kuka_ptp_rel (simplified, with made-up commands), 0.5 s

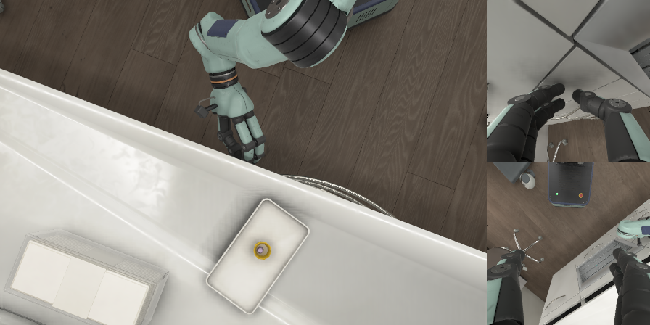R joints -35 31 0 83 -45 94 -77, 531 18 500, 0 0 -100, 0 100 0, 152, tips 0 -92 177, 15 90 178, -15 90 178. L joints 34 67 12 107 86 -104 49, 524 564 57, 14 86 -48, 44 -49 -75, 12, tips 0 18 177, 15 -16 177, -15 -18 178. Torso joints 526. Camera 571 656 1218, -4 -7 -100, -91 41 1

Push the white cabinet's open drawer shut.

R: PTP_REL {A1 0.02, A2 -0.09, A3 0.01, A4 0.17, A5 0.05, A6 -0.13, A7 0.06}
L: PTP_REL {A1 -5.63, A2 -1.53, A3 -2.39, A4 12.91, A5 8.10, A6 -7.25, A7 15.00}
L: GRIP(38.4)
L: SET_thumb({thumb_x 0.0, thumb_y 14.2, thumb_z 0.0})
L: SET_index({index_x 0.0, index_y -14.1, index_z 0.0})
L: SET_middle({middle_x 0.0, middle_y -12.9, middle_z 0.1})
